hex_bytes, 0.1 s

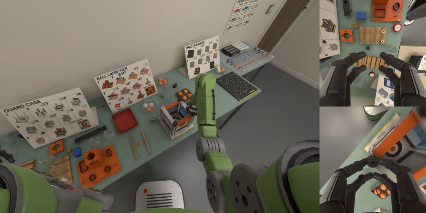R 220 666 442, 0 100 0, -97 0 24, 21, tips 18 -18 147, 18 19 147, -18 6 143, -18 -6 143. L -627 554 86, 1 100 0, 52 0 -86, 30, tips 18 23 146, 18 -23 147, -18 -23 147, -18 23 146. Base. Camera 838, 0 81 58, 100 0 0

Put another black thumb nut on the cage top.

8067C78037FF809A91F4D800800800800800800800800800800800800800800800800800800C1E800800800800800800800800800800800800800800800
